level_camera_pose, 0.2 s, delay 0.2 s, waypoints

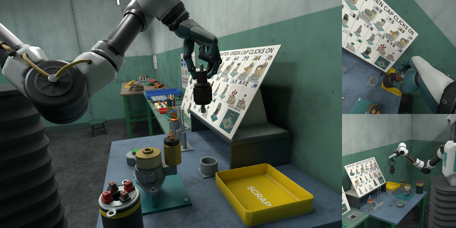R 78 46 576, 0 100 0, 98 0 18, 19, tips 15 30 124, 23 64 125, 6 65 125, -11 43 56, -22 41 51. Base. Camera 361, -2 25 97, 100 7 0
R520511394500600500598500518019t500500500i500500500m500500500r500500500l500500500 B500500500

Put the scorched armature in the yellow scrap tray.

R520520394500600500598500518005t503531487i498485495m500485493 B500499501
